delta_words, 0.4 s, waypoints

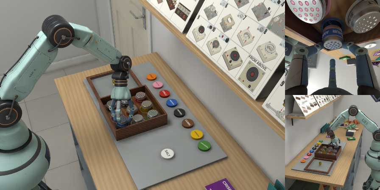R -149 1089 1197, -5 84 -54, 80 -29 -52, 56, tips 0 -34 148, 30 18 150, -34 20 147. Base. Camera 2052, -3 62 78, 100 5 0

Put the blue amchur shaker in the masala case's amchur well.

R right 1 down 17 tipaway 0 close 15t500503499i497496499m500500500 B500500500
